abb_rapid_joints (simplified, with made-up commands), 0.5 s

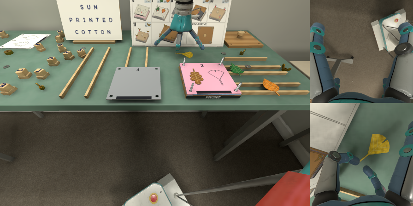R joints 51 47 -52 64 -112 81 65, 540 -383 821, 0 -1 -100, -73 69 -1, 14, tips 0 -14 111, 97 0 108, 0 14 111, -96 0 108. L joints 67 90 -85 138 -100 68 -4, 295 344 929, 0 0 -100, 38 -93 0, 126, tips 0 86 115, 86 0 115, 0 -85 115, -85 0 115. Torso joints 486. Base. Head -30 50. Camera 143 -39 1075, 56 -32 -77, -50 -87 0
T_ROB_R: MoveAbsJ [50.8,47.0,-51.5,63.6,-111.6,81.3,64.8], v10, fine, tool0;
T_ROB_R: g_MoveTo 14.3;
T_ROB_R: Set_thumb [0.0,-14.0,111.2];
T_ROB_R: Set_index [96.7,0.0,107.9];
T_ROB_R: Set_middle [0.0,13.7,111.3];
T_ROB_R: Set_ring [-96.4,0.0,108.3];
T_ROB_L: MoveAbsJ [67.0,90.1,-85.0,137.8,-100.3,67.8,-3.8], v10, fine, tool0;
T_ROB_L: g_MoveTo 126.1;
T_ROB_L: Set_thumb [0.0,86.2,115.2];
T_ROB_L: Set_index [85.7,0.0,115.5];
T_ROB_L: Set_middle [0.0,-85.4,115.0];
T_ROB_L: Set_ring [-85.4,0.0,115.0];
Set_torso [486.5];
Set_base [0.0,0.0,0.0];
Set_head [-30.1,50.0];

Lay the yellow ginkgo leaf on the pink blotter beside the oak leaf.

T_ROB_R: MoveAbsJ [49.9,45.2,-52.3,61.5,-112.5,79.2,64.4], v50, fine, tool0;
T_ROB_R: Set_thumb [0.0,-13.3,111.7];
T_ROB_R: Set_index [96.6,0.0,108.0];
T_ROB_R: Set_middle [0.0,14.0,111.5];
T_ROB_R: Set_ring [-96.7,0.0,108.8];
T_ROB_L: Set_thumb [0.0,86.1,115.3];
T_ROB_L: Set_index [84.9,0.0,115.1];
T_ROB_L: Set_middle [0.0,-84.9,115.0];
T_ROB_L: Set_ring [-84.9,0.0,115.0];
Set_base [-0.2,0.0,0.0];
